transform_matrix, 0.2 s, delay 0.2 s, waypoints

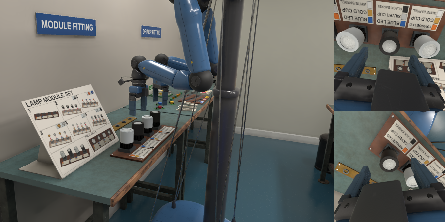R 242 -86 966, 0 0 -100, -74 67 0, 94. L 270 162 965, 0 0 -100, 12 99 0, 94. Base. Camera -236 1381 1314, 28 -93 -25, -95 -30 4
right matrix: -0.669 -0.743 0.004 0.242 -0.743 0.669 0.003 -0.086 -0.005 -0.001 -1.000 0.966; gripper: 0.094
left matrix: -0.993 0.117 0.003 0.270 0.117 0.993 -0.001 0.162 -0.004 -0.001 -1.000 0.965; gripper: 0.094
base: 0.000 0.000 0.000

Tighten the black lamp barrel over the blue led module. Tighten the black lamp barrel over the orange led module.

done
